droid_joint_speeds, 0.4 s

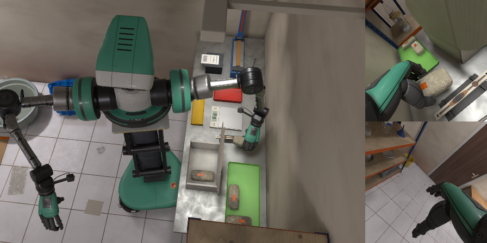R joints -13 107 12 120 79 -50 43, 454 -334 366, 0 0 -100, 100 0 0, 96, tips 15 -12 123, 21 106 124, 4 106 125, -13 107 122, -28 104 102. L joints -16 109 -80 94 55 50 23, 90 552 94, -4 -8 -100, -93 38 1, 50, tips 16 -13 125, 21 -78 125, 3 -78 125, -13 -78 122, -28 -87 109. Torso joints 454. Base. Camera 805 138 1687, -48 5 -87, 10 99 0

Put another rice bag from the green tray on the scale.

[0.00, 0.00, 0.00, 0.00, 0.00, 0.00, 0.00, 0.00, 0.000, 0.000, 0.000, 0.000, 0.000, 0.000, 0.000, 0.000, 0.000, 0.000, 0.000, 0.000, 0.000, 0.000, 0.000, -0.07, -0.24, -0.70, -0.08, 0.36, 0.65, -0.76, 0.63, 0.000, 0.000, 0.000, 0.000, 0.000, 0.000, 0.000, 0.000, 0.000, 0.000, 0.000, 0.000, 0.000, 0.000, 0.000, 0.000, 0.000, 0.000, 0.000]
